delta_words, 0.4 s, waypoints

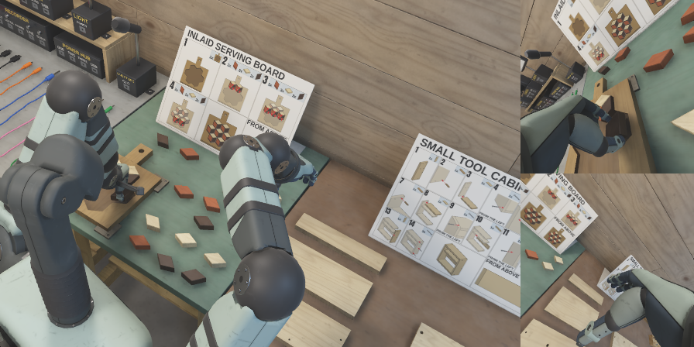R 138 811 711, 0 100 0, 67 0 74, 81, tips 13 -10 103, 18 89 104, 3 90 105, -11 90 102. L -239 1094 914, 0 100 0, -5 0 -100, 16, tips 13 -19 104, 13 -57 106, 5 -37 53, -9 -36 47. Base. Camera 1145, 8 73 68, 99 -10 0

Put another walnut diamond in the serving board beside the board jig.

R right 0 tipaway 0 L right 1 down 10 away 2 tipaway 0 close 15t501487497i502512497m500500500r500500501
